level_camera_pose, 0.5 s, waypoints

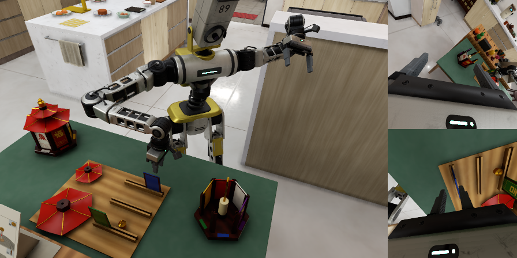R -119 769 699, -11 99 4, -40 0 -92, 31. L 446 457 984, -2 59 -81, -92 -32 -21, 110. Base. Camera 953, 2 63 77, 100 -3 0
R470692425489599504460500408031 L612614496498559419408468479110 B500500500

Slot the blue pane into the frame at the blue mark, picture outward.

R464695426484598506464500407031
